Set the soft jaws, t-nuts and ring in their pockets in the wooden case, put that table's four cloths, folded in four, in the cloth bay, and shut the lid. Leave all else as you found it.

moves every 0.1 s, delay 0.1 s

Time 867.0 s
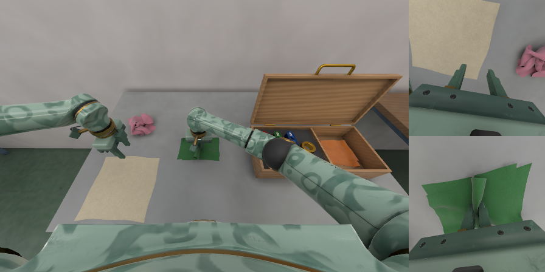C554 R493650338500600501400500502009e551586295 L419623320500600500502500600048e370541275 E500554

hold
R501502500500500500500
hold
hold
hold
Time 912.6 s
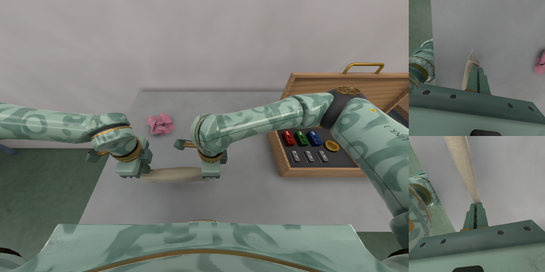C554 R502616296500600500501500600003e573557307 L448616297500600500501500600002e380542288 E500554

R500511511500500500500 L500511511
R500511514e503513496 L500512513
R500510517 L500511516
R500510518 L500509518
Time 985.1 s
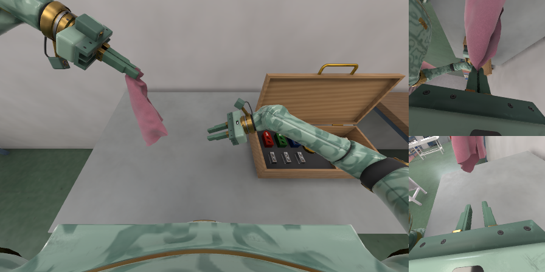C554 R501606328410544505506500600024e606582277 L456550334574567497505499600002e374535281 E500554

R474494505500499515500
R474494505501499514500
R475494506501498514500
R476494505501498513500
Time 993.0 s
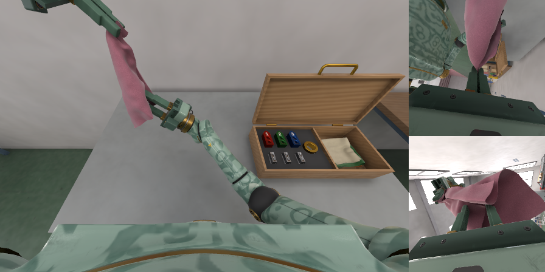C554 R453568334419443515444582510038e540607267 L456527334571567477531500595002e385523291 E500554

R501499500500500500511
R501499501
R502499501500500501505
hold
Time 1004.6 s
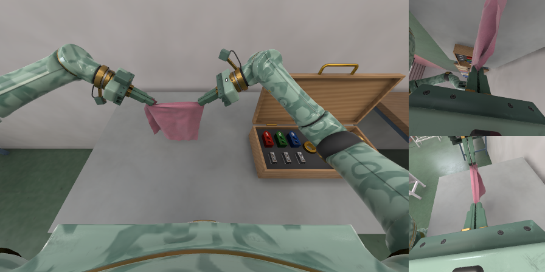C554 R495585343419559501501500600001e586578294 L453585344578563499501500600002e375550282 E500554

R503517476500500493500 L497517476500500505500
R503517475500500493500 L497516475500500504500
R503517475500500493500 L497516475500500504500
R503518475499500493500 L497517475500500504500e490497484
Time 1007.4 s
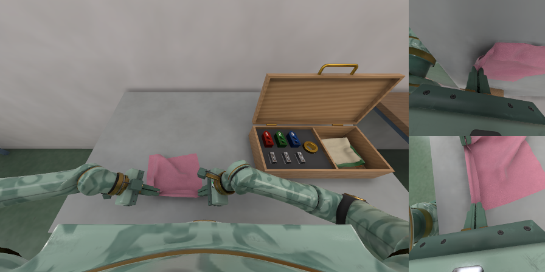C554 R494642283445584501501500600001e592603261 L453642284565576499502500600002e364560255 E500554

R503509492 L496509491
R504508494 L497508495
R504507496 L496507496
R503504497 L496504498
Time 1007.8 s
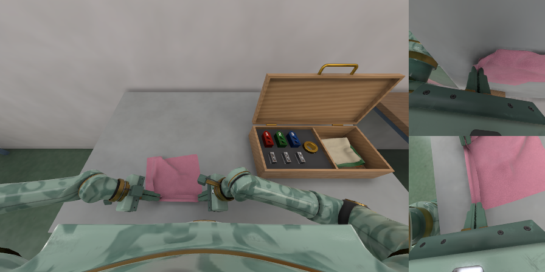C554 R494646280445584501501500600001e593604258 L453646280565576499502500600002e365561255 E500554

R503502498
L496501500
hold
L496501500500500501512
hold
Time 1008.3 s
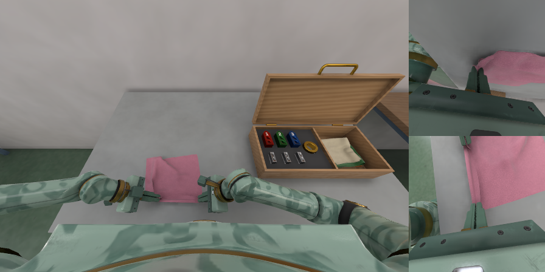C554 R494646279445584501501500600001e593605257 L453646280565576499502500600002e365562255 E500554

hold
L499499500500500501497
hold
hold
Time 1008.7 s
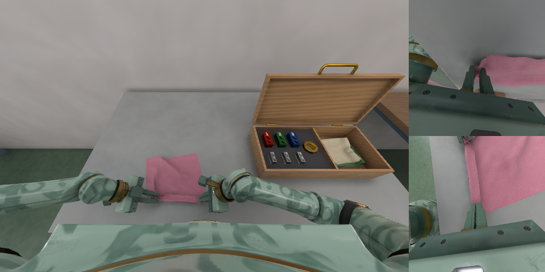C554 R495646279446584501501500600001e593604257 L452647280564577499502500600012e365561254 E500554

hold
hold
R500500498 L500500497
R500499495 L499499495500500500503
R501499493 L498499493
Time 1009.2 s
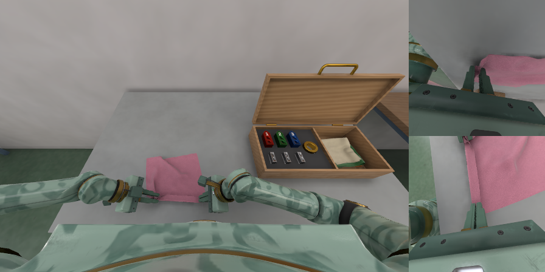C554 R494646279446584500501500600001e593604256 L452647279564577499502500600012e364561254 E500554

R501499492 L498499492
R501499491 L498499491
R501499490500501500500 L497499490
R502499490 L495499489
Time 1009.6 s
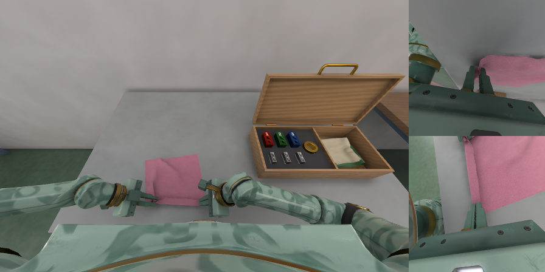C554 R495646275446584501501500600001e594605254 L451646276564577499502500600012e363560252 E500554

R502500489 L494499488
R502500489 L494499489500500501497
R502500489 L494499489500500502500
R502500490500500499500 L494499490499500502500
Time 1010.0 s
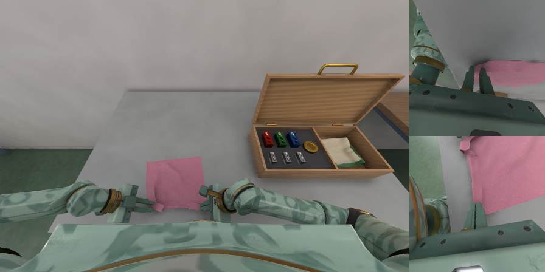C554 R495646271446584501502500600001e595605251 L448646272563577499501500600012e362557249 E500554

R502501491 L494499491
R502501492 L495499492500500501500
R502500494 L496499493
R501500497 L498500496500500501503
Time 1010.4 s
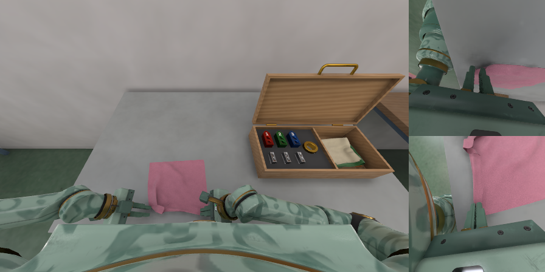C554 R496647268447585501502500600001e595605249 L446646268562578499501500600012e361556247 E500554

R500500499
hold
hold
L500499500
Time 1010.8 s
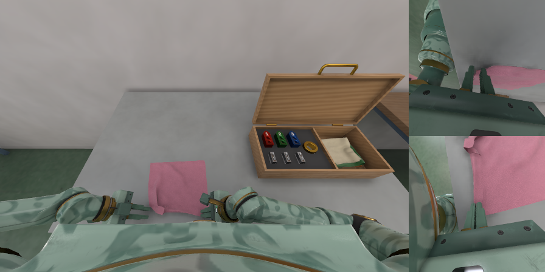C554 R496647267447585501502500600001e596605249 L445645267561579499501500600015e361555246 E500554

hold
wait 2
R500500500500500500519
hold
hold
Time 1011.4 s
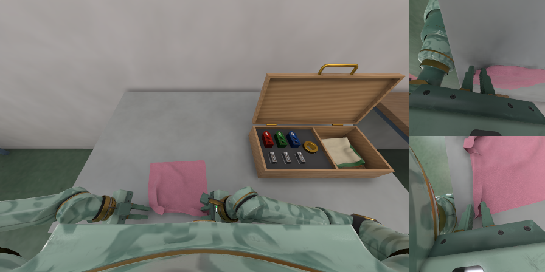C554 R496647267447585501502500600021e596605249 L445645267561579499501500600015e361555246 E500554

hold
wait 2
R503498500 L499497501500500501500
R506496501 L498494502500499503504
R508495502500499501500 L497491502500499504500
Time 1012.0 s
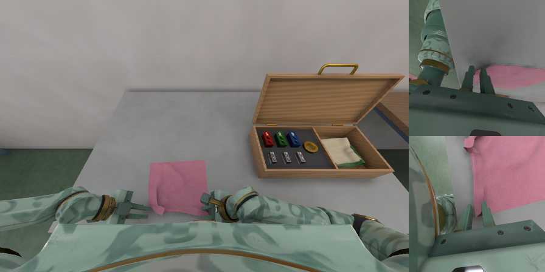C554 R497646267447585501502500600020e597605249 L445644268560580499501500600019e361554246 E500554

R508494504501499502504 L497490502500499506505
R509494506 L496490504500498507500
R509493508500500499504 L497490506500498508506
R508493512500500497500 L498491509499498510500
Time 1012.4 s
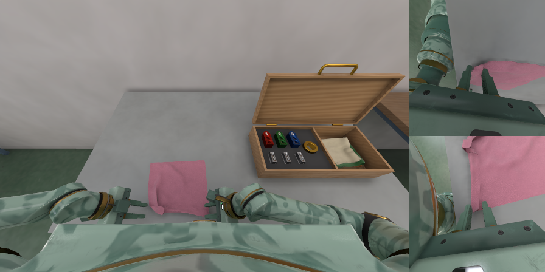C554 R501643270446584501501499600029e601602250 L443640270552586501498500600030e360552245 E500554

R506492515500500496505 L498492511499497512507
R503493516500500493500 L499494514499496513500
R500494516500499490507 L500495515499496514506e506511522
R496495517500499487500 L500496516499496515500
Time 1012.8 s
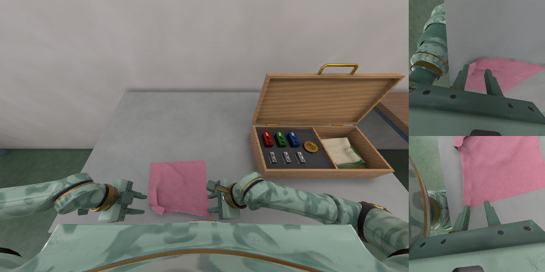C554 R503640276454589501501499600040e597601258 L443638275535594502493501600043e362556251 E500554

R494496518500498485507 L500498516499496514505
R492498518500498484500 L501501515499496513500
R491499517501498483505 L501504514499496512505
R491501515501498484500 L501506513499496510500
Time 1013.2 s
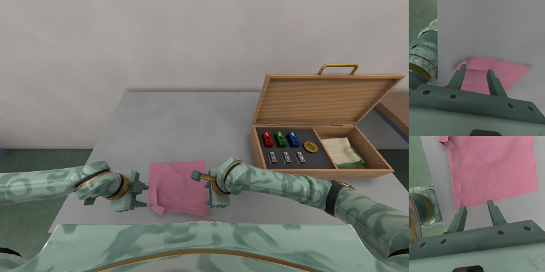C554 R499640283475597500498500600052e584601273 L443638281517599502487500599053e367562262 E500554

R491503514501497485504 L501508513498496509503
R492505512501497487500 L501508512499497509500
R493505510501497489500 L501507510499497508500
R494504507501498491500e478497510 L501506508499498506500
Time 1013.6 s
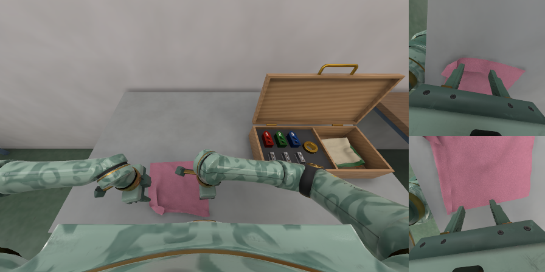C554 R496641288492600500494500600056e573598281 L444641286506600501483500599056e372566269 E500554

R495503505501499493500 L500505507499498504500
R497502503 L500503504500499503500
L501500501500500501503
hold
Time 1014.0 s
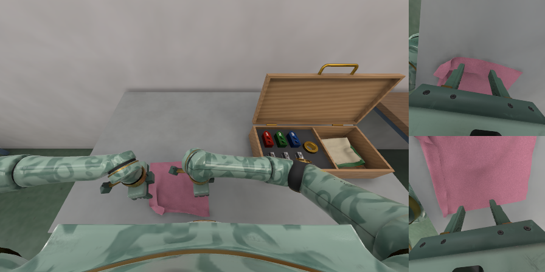C554 R495642290500600500493500600056e566597284 L444643288500600500481500598059e376568274 E500554

hold
hold
hold
R501509499 L500509498
R501518498499499500500 L500517497
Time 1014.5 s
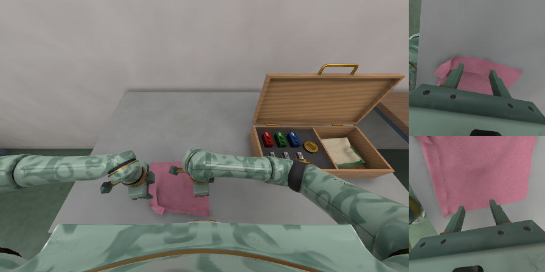C554 R495642290500600501493499600056e566597284 L444643289500600500481500598059e376568274 E500554

R501518498 L500518497
R500512500 L500512499
R500509500 L501509500
R500507500 L501506500
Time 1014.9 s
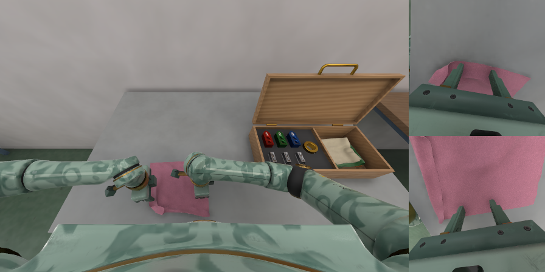C554 R495650290500600499492501600056e566600281 L444650288500600500481500598059e377572273 E500554

L500504499500500500497
hold
R500503500500501500494 L499504500500500500495
hold
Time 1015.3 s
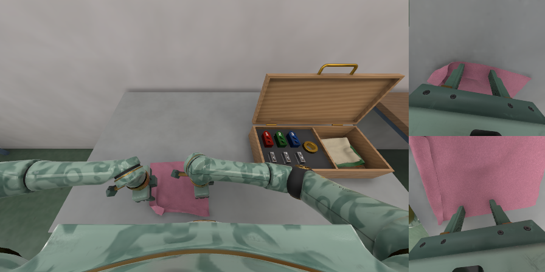C554 R495650290500600500492500600051e566600281 L444650288500600500481500598052e377572273 E500554

hold
hold
R500503500500500500495 L499504500500500500493
hold
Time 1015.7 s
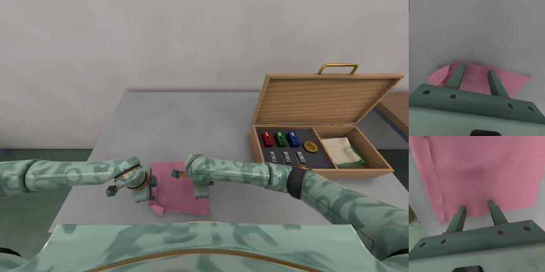C554 R495650290500600500492500600046e566600281 L444650288500600500481500598045e377572273 E500554

hold
hold
R500503500500500500493 L499504500500500500495
hold
hold
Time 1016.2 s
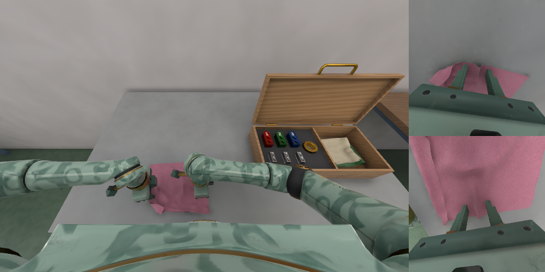C554 R495650290500600500492500600040e566600281 L444650288500600500481500598041e377572273 E500554

hold
R500503500500500501494 L499504500500500500493
hold
R501503500500500500500
hold
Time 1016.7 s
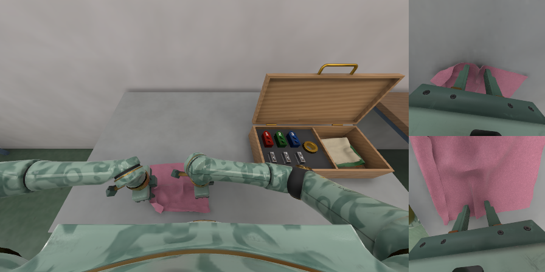C554 R495650290500600500492500600034e566600281 L444650288500600500481500598034e377572273 E500554

R500503500500500500495 L499504500500499500494
hold
L499504500500500500500
hold
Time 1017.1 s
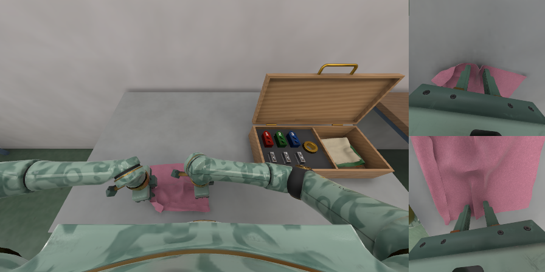C554 R495650290500600500492500600029e566600281 L444650288500600500480500598029e377572273 E500554

R500503499500500500493 L500504500500500500494
hold
hold
hold
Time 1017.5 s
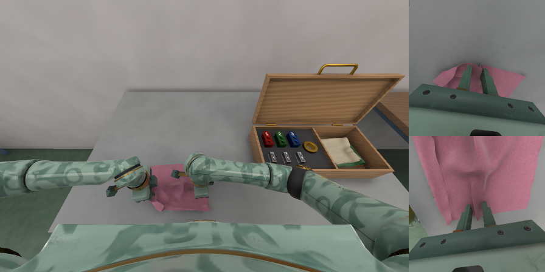C554 R495650290500600500492500600023e566600281 L444650288500600500481500598023e377572273 E500554

R500503500500500500495 L499504500500500500494
hold
hold
hold
R501503500500501500493 L499504500500500500494
